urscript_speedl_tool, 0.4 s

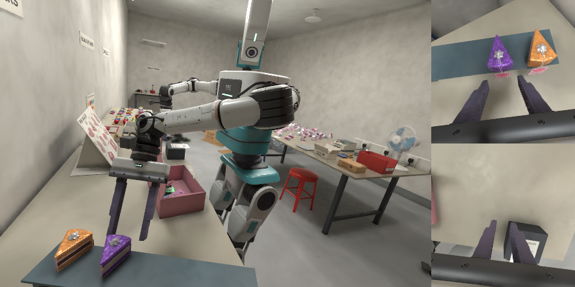R -260 335 1106, 0 100 0, -36 0 93, 29. L -156 350 370, -2 87 -50, -100 0 4, 62. Base. Camera 1236, 4 29 96, 99 -13 0

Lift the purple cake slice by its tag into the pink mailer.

speedl(in_tool([0.000, 0.000, 0.000, 0.00, 0.00, 0.00]), a=5) # right
rq_move(198) # right
speedl(in_tool([-0.001, 0.000, 0.054, 0.00, 0.00, 0.00]), a=5) # left
rq_move(132) # left
set_base([0.000, 0.000, 0.000])
